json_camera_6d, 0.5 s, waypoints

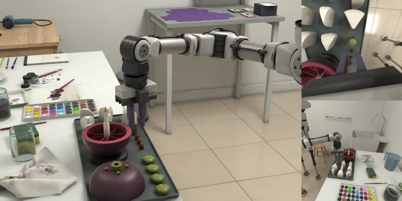R -41 66 1215, 1 93 37, 85 -20 48, 23. Camera 568, -1 -93 -37
{"arm": {"position": [-0.041, 0.066, 1.215], "rotation": [-0.521, -0.313, 0.794, 0.854, -0.201, 0.480], "gripper": 0.023}}

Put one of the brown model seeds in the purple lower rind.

{"arm": {"position": [-0.040, 0.095, 1.227], "rotation": [-0.521, -0.314, 0.794, 0.854, -0.200, 0.481], "gripper": 0.023}}
